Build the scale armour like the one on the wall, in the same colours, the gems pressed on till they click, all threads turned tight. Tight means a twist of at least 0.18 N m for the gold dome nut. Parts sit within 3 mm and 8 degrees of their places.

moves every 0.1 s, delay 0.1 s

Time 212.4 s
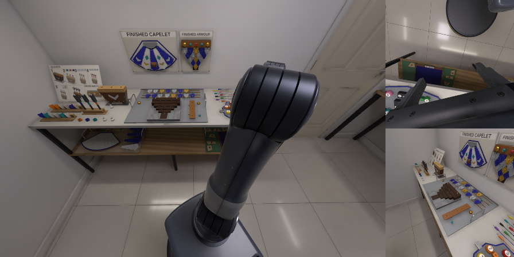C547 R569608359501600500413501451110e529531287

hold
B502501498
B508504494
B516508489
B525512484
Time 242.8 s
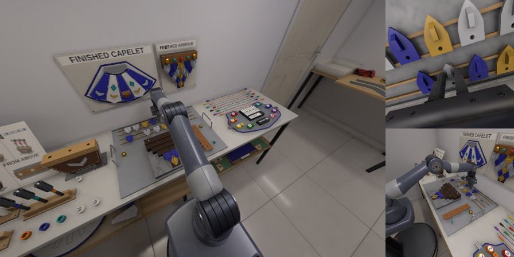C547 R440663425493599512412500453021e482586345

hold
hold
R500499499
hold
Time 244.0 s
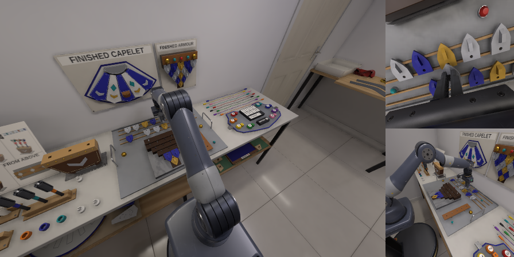C547 R447655412493599512412500452007e486569337

R525484453
R526486454
R527489452
R526493452
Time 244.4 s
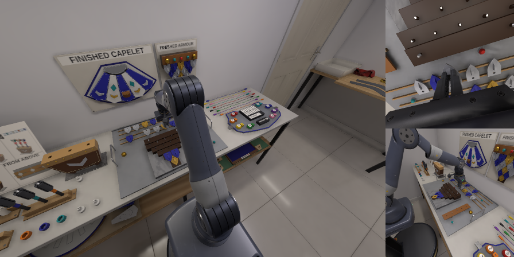C547 R458648392493599513412500452007e495550322

R526497451
R527499452
R527502452
R525506454
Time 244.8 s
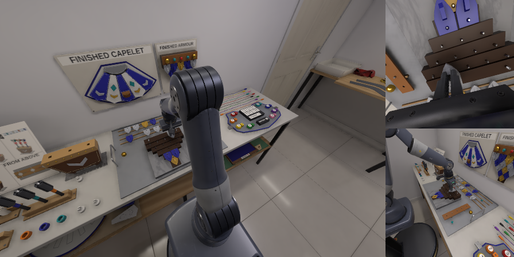C547 R468648374493599513412500452007e503539307

R521510462500499500500
R516511471
R508506485
R503502495
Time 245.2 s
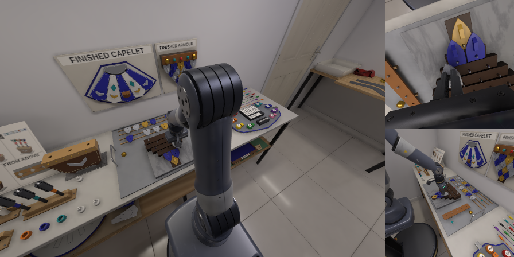C547 R478651358493599513413500451007e508534297

hold
hold
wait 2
R500500500
R500500501
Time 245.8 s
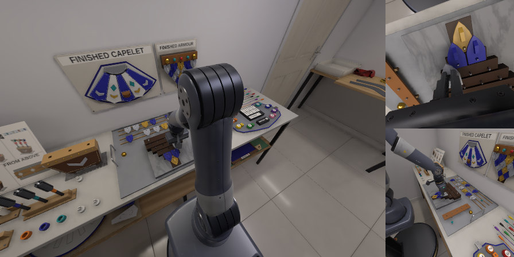C547 R478652356493599512413500451007e508534296

hold
hold
hold
R500502499499501499500
R500505499
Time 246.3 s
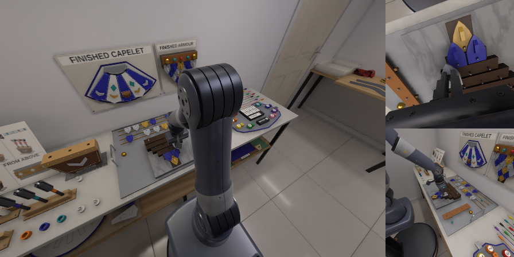C547 R478652357493599512412500452007e508534297

R501507500
R501507500
R501507499
R501506499
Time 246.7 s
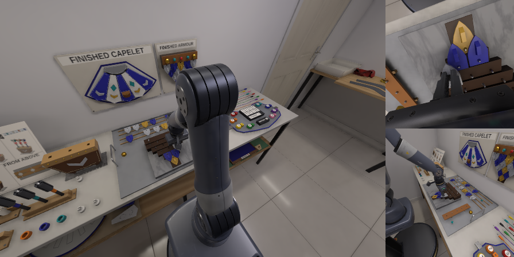C547 R478655356494599511412500452007e507535299

R501503500
R500501500500500500514
hold
hold
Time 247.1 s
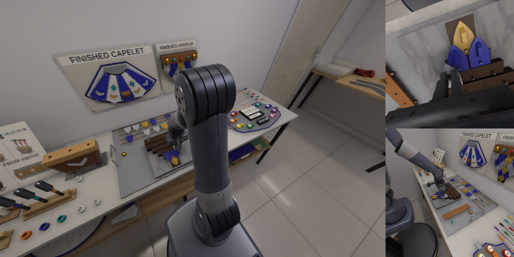C547 R478657356494599511412500452009e506535300

R501500500
R501499500
R499491503
R496484508499500500500
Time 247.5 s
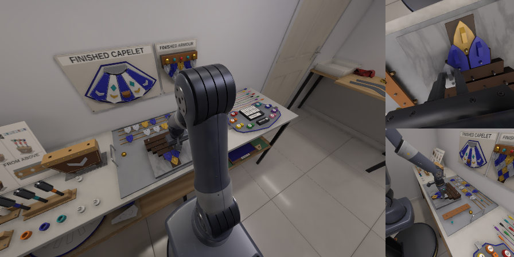C547 R478656357494599511412500452021e506535300

R489484521498500499500
R482488534498500499500
R478493540498500499500
R478497542497500499500
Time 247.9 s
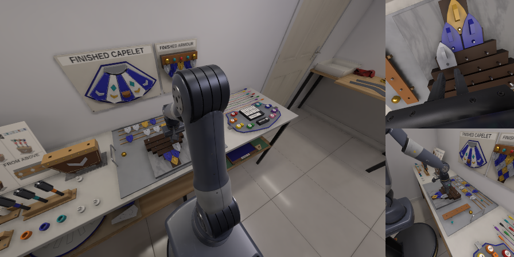C547 R472650367495599509412500452021e504537303

R478499543497499499500
R478500543498499499500
R478503541498500499500
R478508540498500499500
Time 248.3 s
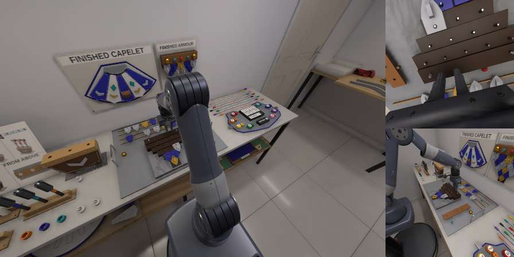C547 R462650386498600504412500452021e497546318

R478514540498500499500
R480518537498500499500
R485517529
R490511520499500500500
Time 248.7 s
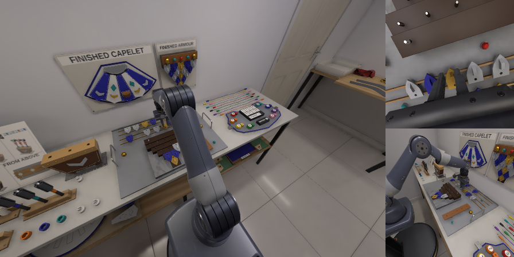C547 R453656401500600501412500452021e489562333

R495504510
R499501503
hold
hold
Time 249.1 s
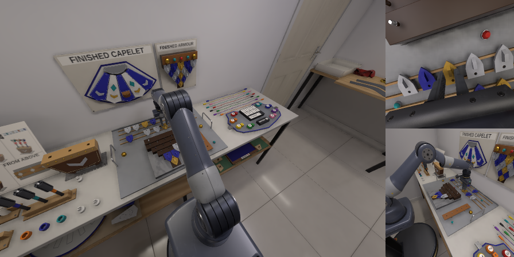C547 R450659406500600499412500452021e486569337

hold
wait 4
R501505499
R501510499
R501511499
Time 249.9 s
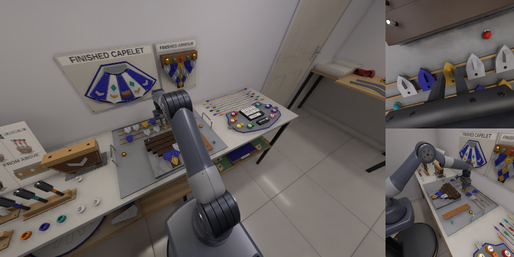C547 R451660406500600500412500452021e486569337

R501508500
R501504500
R500502500
hold
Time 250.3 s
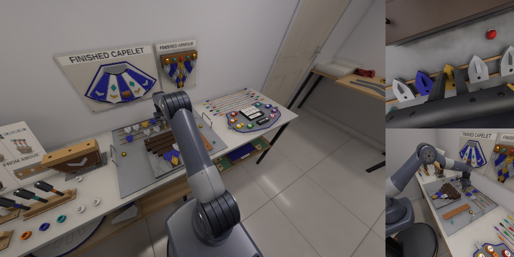C547 R451664406500600500412500452021e486571338

hold
R501499499500500500485
hold
hold
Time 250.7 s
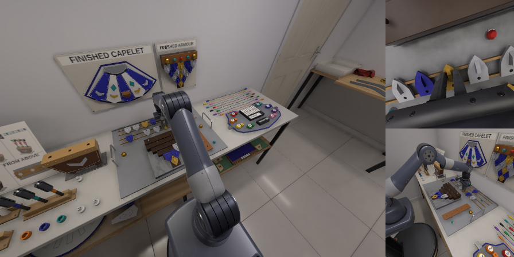C547 R451664406500600499412500452012e486571338

hold
R501498499
R502490496
R503481490
R506473479
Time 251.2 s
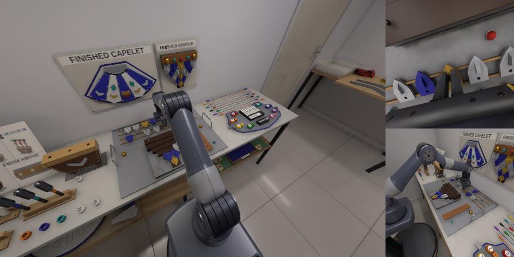C547 R451663406500600499412500452008e486570338

R510470468
R513473461
R514480456
R515488454
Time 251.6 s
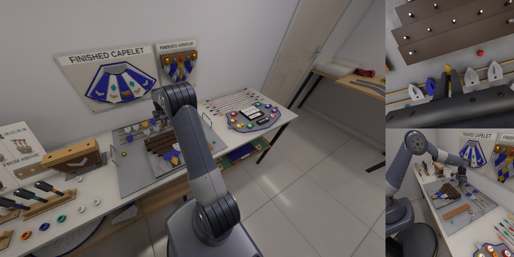C547 R455651393500600500412500452008e491555327

R515494453
R515497452
R515499452
R515503452
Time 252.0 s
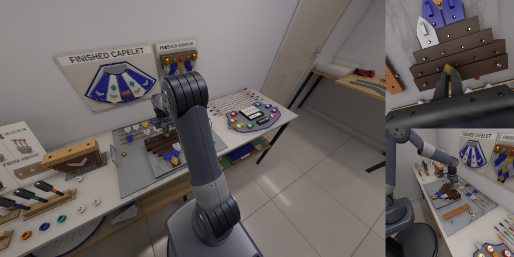C547 R461648373500600500412500452008e497543312

R515507454
R512509462
R509509473
R505506486
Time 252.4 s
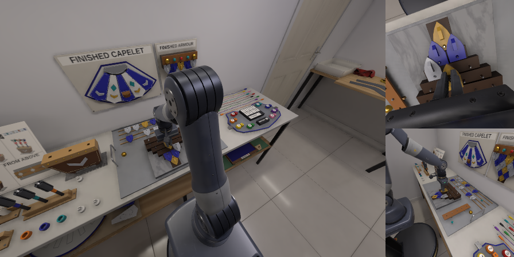C547 R467651354500600500412500452008e501537301

R502502496
hold
hold
hold
hold
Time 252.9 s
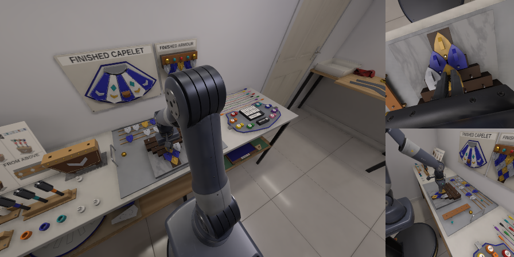C547 R468653351500600500412500452008e502536300

R501502499500500499500
R500505499
R500506500
R501506500
R501506500
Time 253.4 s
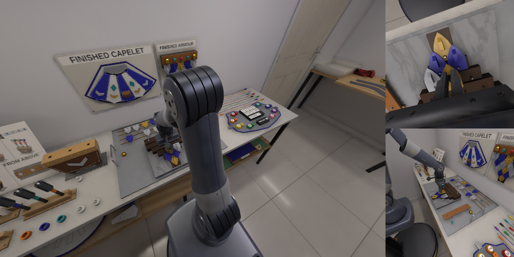C547 R468654351501600500412500452008e501537301

R501506500
R501504500
R500501500500500500513
R500500500
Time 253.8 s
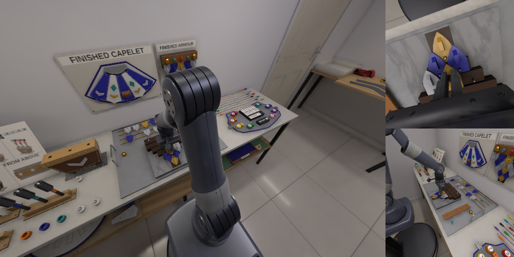C547 R469657351501600499412500452008e500537302

hold
hold
R500498500
R498491502
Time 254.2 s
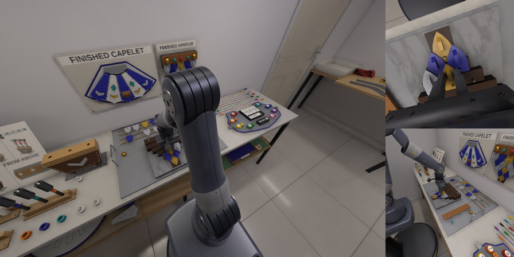C547 R468657351501600499412500452021e500538303

R493485507
R482486517
R471490527
R465493532
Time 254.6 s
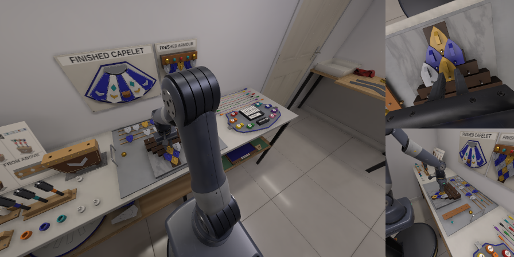C547 R466653353501600500412500452021e499538303

R463495534
R463498534
R464501534
R464504533501500501500
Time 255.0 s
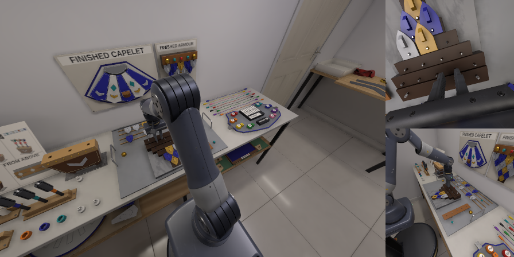C547 R448650369501600499412501452021e490546313

R465508532
R465513533
R468516530
R474515524
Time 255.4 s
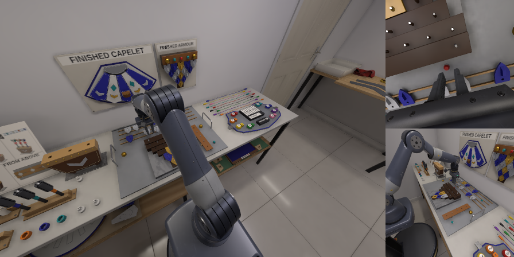C547 R434653382501600500412501452021e479559324

R482510517
R491504509
hold
hold
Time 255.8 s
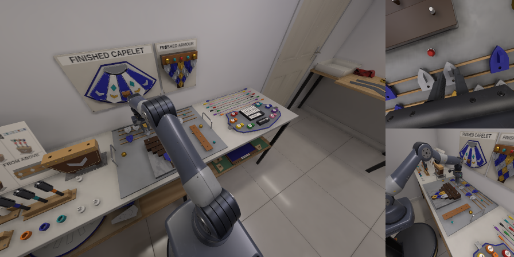C547 R423659391501600500412501452021e473571330

hold
hold
hold
R501506500
R501512500
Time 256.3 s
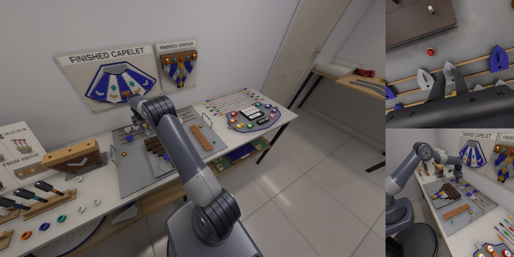C547 R423658391500600500412500452021e473571330

R501512499
R501507499
R501504500
R501502500
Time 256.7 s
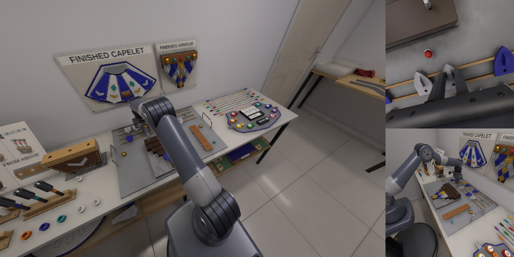C547 R423663391500600500412500452021e472573331

hold
R501499499500499500485
hold
hold
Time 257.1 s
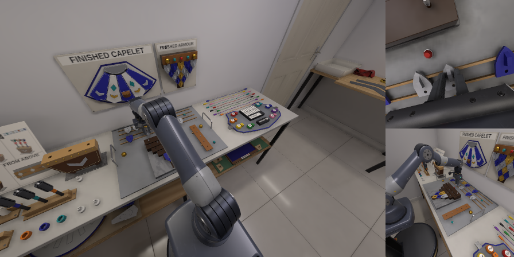C547 R423664391500600500413500451019e472573331

hold
R501498499
R503490496
R506481492
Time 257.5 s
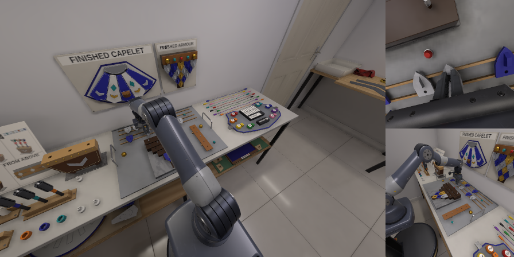C547 R423664391501600500413500451008e472573331

R514473483
R521470473
R525470467
R527474465
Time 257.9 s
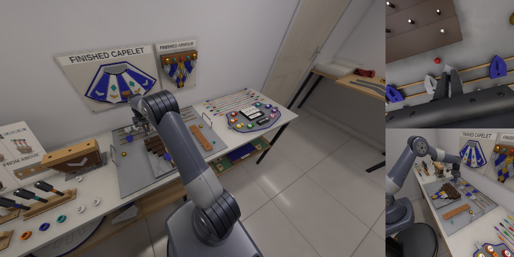C547 R428654384500600500413500451008e477561324

R529482462
R530489461
R530497460
R530504460499501500500
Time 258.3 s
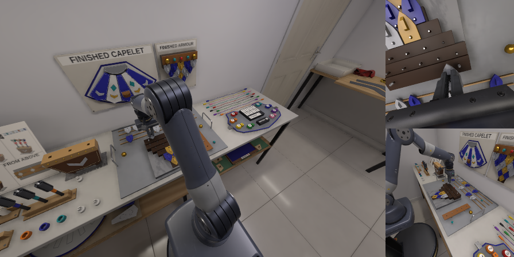C547 R439646370500600500413500451008e487546311

R530510461
R530512462500500500500
R525512468
R517510477
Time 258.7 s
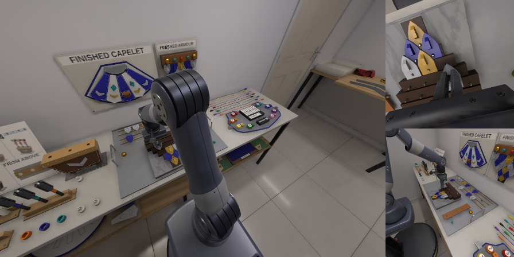C547 R454650351500600500413500452008e496538301

R509506488
R503501496
hold
hold
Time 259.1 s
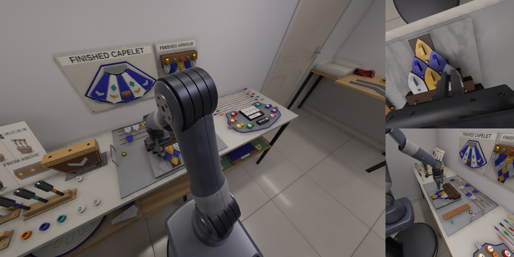C547 R458653345500600500413500451008e498536298

hold
hold
hold
R501500501
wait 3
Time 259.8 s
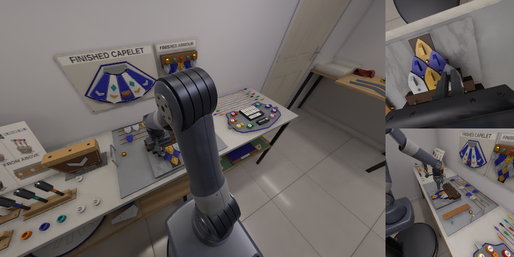C547 R458653345500600500413500451008e498537298

R500502499500501499500
R500504499499501499500
R500506500
R501506500
R501506500
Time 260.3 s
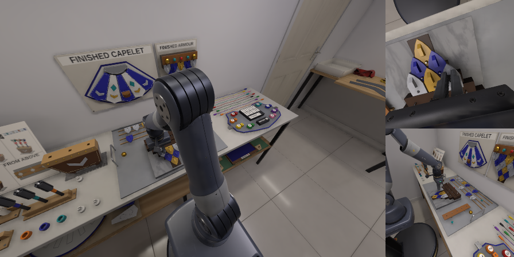C547 R458654345501600499412500452008e496537300

R501506500
R501504500
R501501499500500500513
R501500499
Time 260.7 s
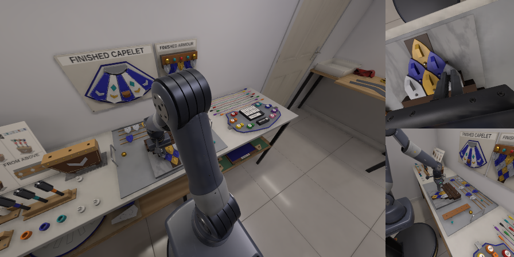C547 R458657345501600499412500452008e495538301

hold
hold
R500498500
R497490502
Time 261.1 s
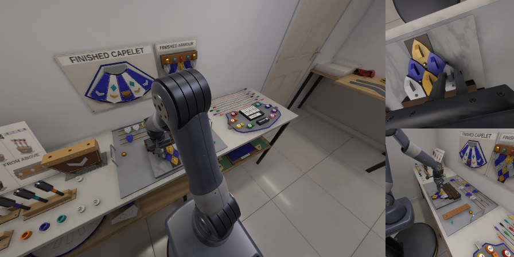C547 R458657345501600499412500452021e495538301

R490482506
R475483514
R461488521
R455492525
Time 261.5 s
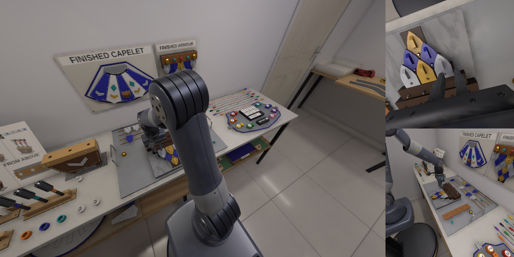C547 R450651349501600499412501452021e494538301

R452494526
R452498527501499501500
R452502527
R452507526
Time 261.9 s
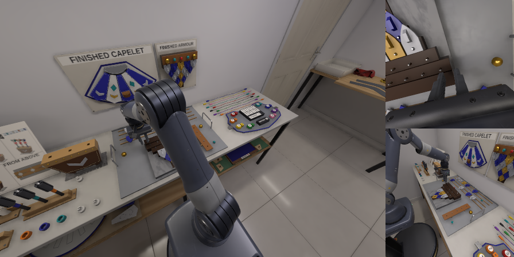C547 R429649361501600500413501452021e482547309

R453511525
R454515526
R456517524
R464516520
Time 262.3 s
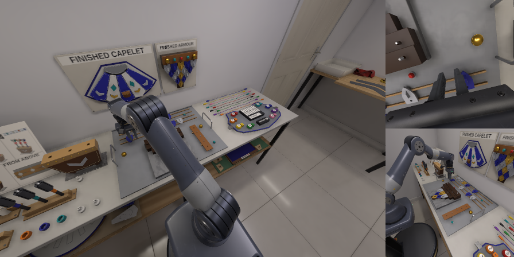C547 R408654372501600499413501452021e468564318

R474511515
R486505508
hold
R501499500
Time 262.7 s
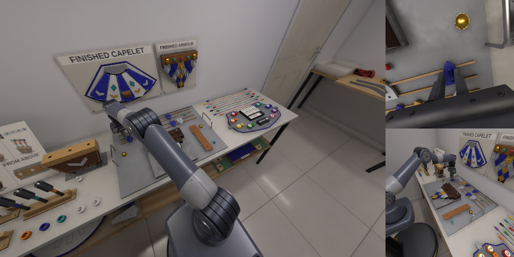C547 R398659377501600500412501452021e460579324

hold
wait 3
R502498500
hold
hold
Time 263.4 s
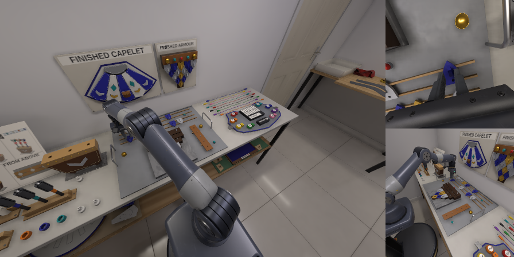C547 R398659377501600500412501452021e460579324

hold
R501505499
R501510499500500501500
R500511499
R501508500
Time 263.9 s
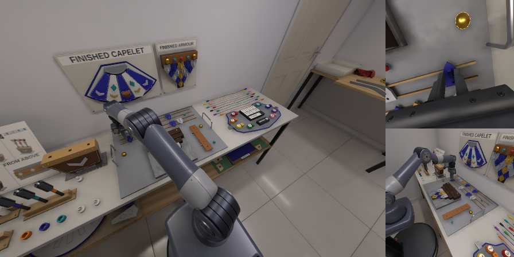C547 R398661377500600500412500452021e459579324

R501504500
R501501500
R501500500
R501500500500500500486
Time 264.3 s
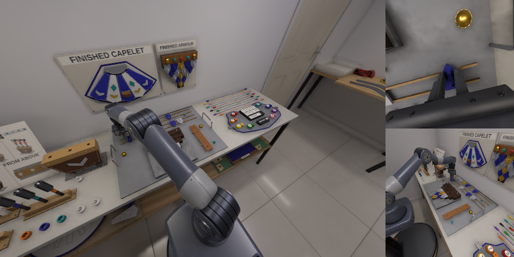C547 R398664377500600500412500452021e459580324

hold
hold
hold
hold
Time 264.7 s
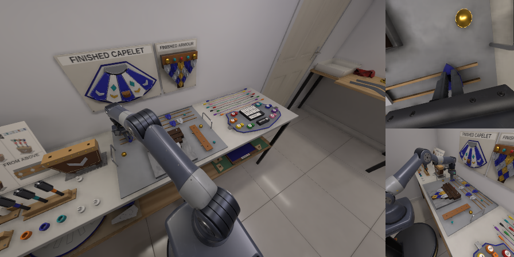C547 R398664377500600500412500452009e459581324

hold
R504494498500500500497
R508486496
R517480491
R529479484
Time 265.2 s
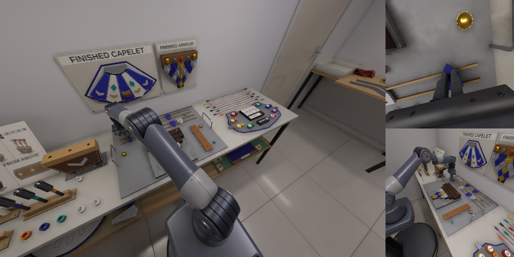C547 R399661376500600500412500452008e460578324

R537478480
R540477479
R541478478
R541480477
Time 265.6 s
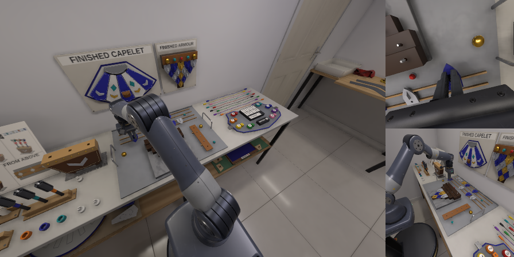C547 R414652369500600500412500452008e471560317

R542484477
R544489476
R544497476
R543506476
